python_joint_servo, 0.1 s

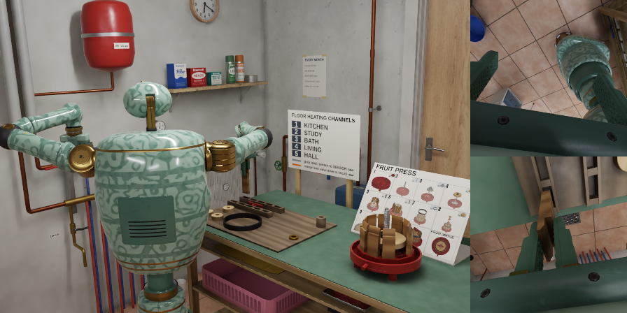R joints 98 38 -98 56 -118 105 124, 599 -347 157, 0 -1 -100, -66 75 -1, 13. L joints 155 73 -132 117 153 -121 81, 361 376 295, 0 0 -100, 0 -100 0, 110. Torso joints 386. Base. Camera -1550 -269 714, 98 -1 -21, -2 -100 -3
right.servo_j([1.718, 0.655, -1.706, 0.981, -2.062, 1.837, 2.168])
right.gripper.move(0.013)
left.servo_j([2.703, 1.275, -2.301, 2.038, 2.664, -2.118, 1.411])
left.gripper.move(0.110)
torso.move(0.386)
base.move(0.000, 0.000, 0.000)

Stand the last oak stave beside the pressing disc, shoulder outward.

right.servo_j([1.718, 0.666, -1.704, 0.995, -2.062, 1.834, 2.171])
right.gripper.move(0.000)
left.servo_j([2.710, 1.274, -2.301, 2.048, 2.669, -2.120, 1.423])
base.move(-0.005, -0.002, -0.025)
